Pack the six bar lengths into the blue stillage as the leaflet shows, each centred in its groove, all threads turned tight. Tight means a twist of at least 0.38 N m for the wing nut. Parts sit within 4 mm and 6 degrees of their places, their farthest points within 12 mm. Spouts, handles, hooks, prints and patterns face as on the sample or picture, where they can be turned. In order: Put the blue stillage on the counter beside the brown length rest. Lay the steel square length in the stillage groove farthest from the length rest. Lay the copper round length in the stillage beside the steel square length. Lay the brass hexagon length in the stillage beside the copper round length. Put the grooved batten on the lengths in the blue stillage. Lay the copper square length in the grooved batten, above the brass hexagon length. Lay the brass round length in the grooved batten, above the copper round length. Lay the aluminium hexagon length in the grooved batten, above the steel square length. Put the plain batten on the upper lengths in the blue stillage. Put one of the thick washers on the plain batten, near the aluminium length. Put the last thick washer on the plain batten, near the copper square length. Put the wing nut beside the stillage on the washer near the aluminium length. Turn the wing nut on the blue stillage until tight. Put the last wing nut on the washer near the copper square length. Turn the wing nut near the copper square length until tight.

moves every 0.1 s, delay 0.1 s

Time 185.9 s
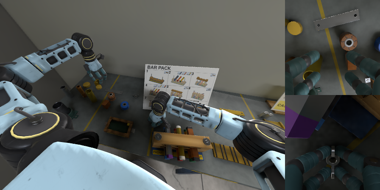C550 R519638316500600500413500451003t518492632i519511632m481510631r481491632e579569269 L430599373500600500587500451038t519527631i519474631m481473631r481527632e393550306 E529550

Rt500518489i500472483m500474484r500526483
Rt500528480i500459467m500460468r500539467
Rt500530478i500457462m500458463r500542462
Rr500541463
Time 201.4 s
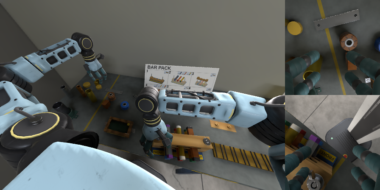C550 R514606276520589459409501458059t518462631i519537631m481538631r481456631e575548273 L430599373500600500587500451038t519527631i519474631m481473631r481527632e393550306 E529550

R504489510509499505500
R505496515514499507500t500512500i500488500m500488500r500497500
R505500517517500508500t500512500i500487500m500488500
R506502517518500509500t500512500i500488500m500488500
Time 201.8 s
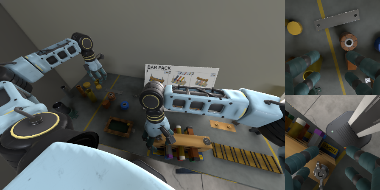C549 R515603280515594469410500457035t518474631i519526631m481526631r481455631e578545272 L430599373500600500587500451038t519527631i519474631m481473631r481527632e393550306 E529550

R506502517518500509500t500503500i500497500m500497500r500502500
R505502515519500509500t500508497i500486495m500486495r500520498
R504501511519500509500t500503500i500496500m500495500r500504500e520495488
R503501506516500507500r500512500e518495489
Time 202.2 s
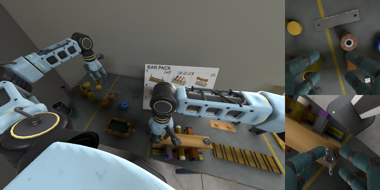C550 R516604287505599489409500457013t518485630i519514630m481515630r481464631e585544269 L430599373500600500587500451038t519527631i519474631m481473631r481527632e393550306 E529550

Rr500512500
R501500499504500502500r500512500
Rr500512500
Rr500513500
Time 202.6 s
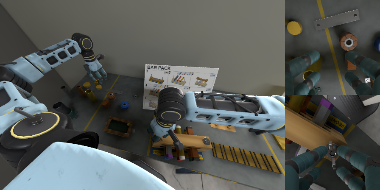C549 R517605288500600500409500457013t518485631i519514631m481514631r481475631e590543266 L430599373500600500587500451038t519527631i519474631m481473631r481527632e393550306 E529550

Rt500510496i500484493m500485493r500515495
Rt500501500i500499500m500501500r500504500
Ri500502501m500503501r500502501
Rt500495502m500507503r500499502
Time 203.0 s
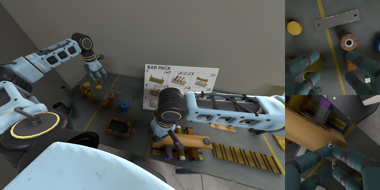C549 R517605288500600500409500458002t518490630i519508629m481509629r481486630e590543266 L430599373500600500587500451038t519527631i519474631m481473631r481527632e393550306 E529550

hold
Ri500502500
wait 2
R501499498500492500500
R501501498500485500500
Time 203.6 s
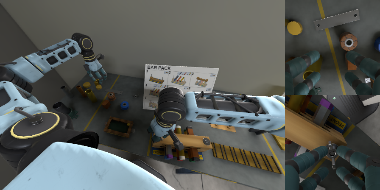C549 R517605288500600500409500458012t518486631i519514631m481514631r481486631e590543266 L430599373500600500587500451038t519527631i519474631m481473631r481527632e393550306 E529550

R501511498500486500500
R501521499500494500500
R500520499500514500500
R500512499500533500500
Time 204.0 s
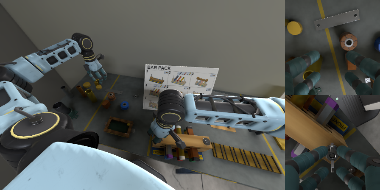C549 R517608288500600500416500446012t518486631i519514631m481514631r481486631e590545266 L430599373500600500587500451038t519527631i519474631m481473631r481527632e393550306 E529550

R500504498501547500500e501500500
R501500498501553500500e499496500
R501500498501554500500
R501500499500554500500
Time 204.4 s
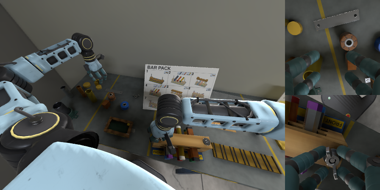C550 R517611288500600500401500487013t518485631i519514631m481515631r481486631e590546266 L430599373500600500587500451038t519527631i519474631m481473631r481527632e393550306 E529550

R500500499500549501500t500501500
R500500499500543501500m500498499
R500500499500535500500t501502499m500497499
R501500498500529500500
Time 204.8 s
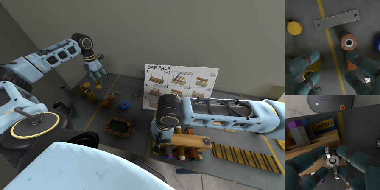C549 R517611288500600500410500543013t518484632i519514631m481516632r481486631e590546266 L430599373500600500587500451038t519527631i519474631m481473631r481527632e393550306 E529550

R501500498500524500500t501503499m500496499e499496500
R501500498500521500500
R500500499500517500500m500495498
R500500499500514500500t500504499m500494498
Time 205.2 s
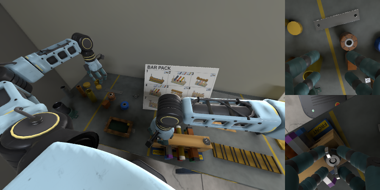C550 R517611288500600500427500568013t519484631i519514631m481517632r481486631e590545266 L430599373500600500587500451038t519527631i519474631m481473631r481527632e393550306 E529550

R500500499500509500500m500493498
Rm500493498
Rt500505499
Rm500492498
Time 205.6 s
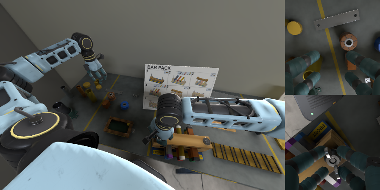C549 R517611288500600500435500576013t519484632i519514631m481517632r481486631e589545266 L430599373500600500587500451038t519527631i519474631m481473631r481527632e393550306 E529550

Rt500506498m500491497
hold
R501500499501502500500m500491497
R501500499501505500500t501506498m500490497
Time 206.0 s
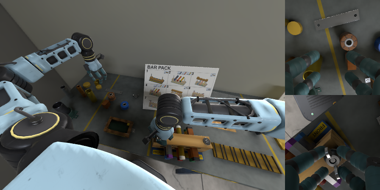C549 R517611288500600500435500576013t518485631i519514631m481516632r481486631e589545266 L430599373500600500587500451038t519527631i519474631m481473631r481527632e393550306 E529550

R501500499500509500500
R501500499500513500500
R501500499500515500500t500506498m500489497
R501500498500515500500t500507498m500489496
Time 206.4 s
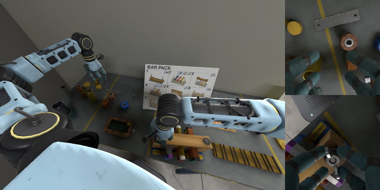C549 R517611288500600500441500581013t519485631i519514631m481516632r481486631e590545266 L430599373500600500587500451038t519527631i519474631m481473631r481527632e393550306 E529550

R501500498500512500500
Rm500488496
R501500499
Rm500487495
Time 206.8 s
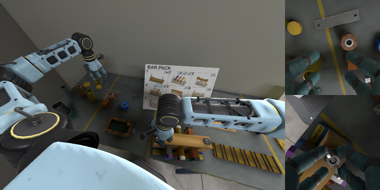C549 R517611288500600500453500588013t518485631i519514631m481516632r481486631e590545266 L430599373500600500587500451038t519527631i519474631m481473631r481527632e393550306 E529550

Rt500507497
Rm500486495
Rt501508497
R501500499500503500500m500485495
R501500499500506500500m500485494
R501500499500512500500
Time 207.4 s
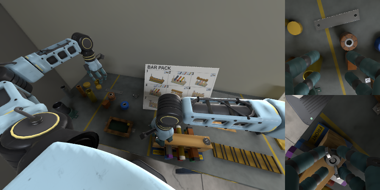C549 R517611288500600500453500588013t519485631i519514631m481516632r481486631e590545266 L430599373500600500587500451038t519527631i519474631m481473631r481527632e393550306 E529550

R501499498500518500500m500485494
R501499498501521500500t500509497
R501499498501521500500m500484494
R501500499500518500500
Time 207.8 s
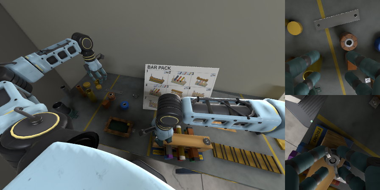C550 R517611288500600500468500595013t519485631i519514631m481516632r481486631e590545266 L430599373500600500587500451038t519527631i519474631m481473631r481527632e393550306 E529550

R501500499500515500500
R501500499500511500500t500510497m500482493
hold
Rm500481492
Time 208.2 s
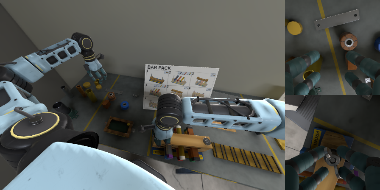C549 R517611288500600500484500599013t518484632i519514631m481517632r481486631e590545266 L430599373500600500587500451038t519527631i519474631m481473631r481527632e393550306 E529550

Rt501512496
hold
Rt501512495m500480491
Rt501513495
R501500498500503500500m500479491
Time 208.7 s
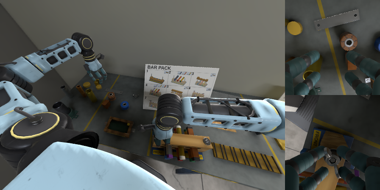C549 R517611288500600500485500599014t518484632i519514631m481517632r481486631e590545266 L431599373500600500587500451038t519527631i519474631m481473631r481527632e393550306 E529550

R501500498500507500500
R501500498500512500500t501513495m500479490
R501500499500515500500m500478490
R501500498500516500500t501514495
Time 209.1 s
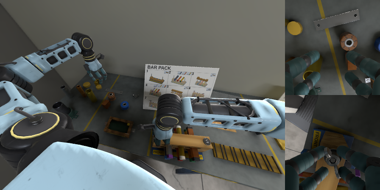C550 R517611288500600500490500599013t518484632i519514631m481516632r481486631e590545266 L430599373500600500587500451038t519527631i519474631m481473631r481527632e393550306 E529550

R501500499500513500500m500477490
R501500499500509500500t501514494m500477489
Rm500476489
Rt501515494
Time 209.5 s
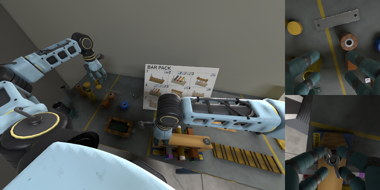C549 R517611288500600500503500600013t518484632i519514631m481517632r481486631e590545266 L430599373500600500587500451038t519527631i519474631m481473631r481527632e393550306 E529550

Rm500475488
Rt501516494
R501500498501500500500t501510495i500506500m500480489r500494500
R501499498501483500500t501509495m500481490e500498500
R501499498500466500500t501508495
